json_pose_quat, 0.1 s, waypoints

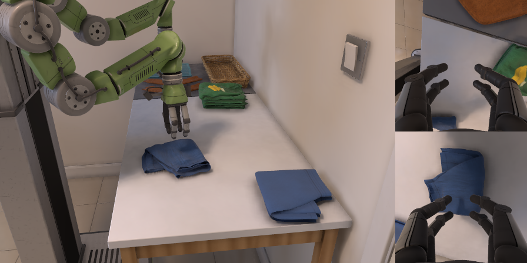R 353 -49 874, 3 -13 -99, -23 96 -14, 33, tips 18 -25 147, 18 25 147, -18 25 147, -18 -24 147. L 345 380 936, 0 0 -100, 98 22 0, 50, tips 19 33 147, 18 -33 147, -18 -33 147, -18 33 147. Base. Camera 308 -971 1336, 11 89 -45, 99 -12 -1
{"right": {"position": [0.353, -0.049, 0.874], "rotation": [0.008, -0.117, 0.991, -0.068], "gripper": 0.033, "thumb": [0.018, -0.025, 0.147], "index": [0.018, 0.025, 0.147], "middle": [-0.018, 0.025, 0.147], "ring": [-0.018, -0.024, 0.147]}, "left": {"position": [0.345, 0.380, 0.936], "rotation": [0.002, -0.625, -0.780, 0.001], "gripper": 0.050, "thumb": [0.019, 0.033, 0.147], "index": [0.018, -0.033, 0.147], "middle": [-0.018, -0.033, 0.147], "ring": [-0.018, 0.033, 0.147]}, "base": [0.000, 0.000, 0.000]}

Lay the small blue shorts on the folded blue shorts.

{"right": {"position": [0.341, -0.021, 0.866], "rotation": [0.008, -0.116, 0.989, -0.089], "ring": [-0.018, -0.025, 0.147]}, "left": {"rotation": [-0.001, -0.629, -0.778, 0.000], "gripper": 0.049}}
